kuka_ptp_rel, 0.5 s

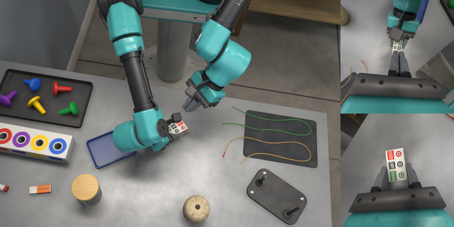R joints -14 70 50 22 84 64, 711 29 24, -44 56 -70, 79 62 -1, 40. L joints -16 35 97 6 25 -44, 683 78 161, 36 -45 -82, -79 -62 0, 1. Camera 1167 20 1071, -45 0 -90, -10 99 5

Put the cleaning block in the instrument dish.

R: PTP_REL {A1 -0.48, A2 -1.34, A3 -0.10, A4 0.14, A5 1.17, A6 0.95}
R: GRIP(26.0)
L: PTP_REL {A1 -0.15, A2 0.30, A3 -0.41, A4 -0.15, A5 0.10, A6 0.29}
L: GRIP(0.4)
